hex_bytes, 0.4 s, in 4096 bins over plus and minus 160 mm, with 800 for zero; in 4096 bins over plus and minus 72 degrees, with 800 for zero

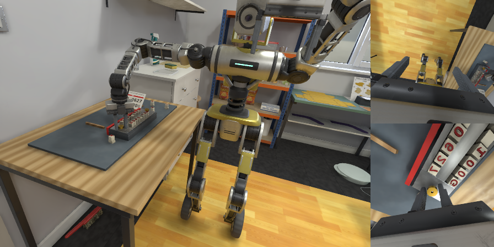R -257 425 797, 0 100 0, 89 0 45, 30. L 230 27 495, 0 100 0, -95 0 31, 110. Base. Camera 491, 4 43 90, 100 -9 0

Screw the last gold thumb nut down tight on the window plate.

8008008007FB7FE306BAA800800800800800800000800800800
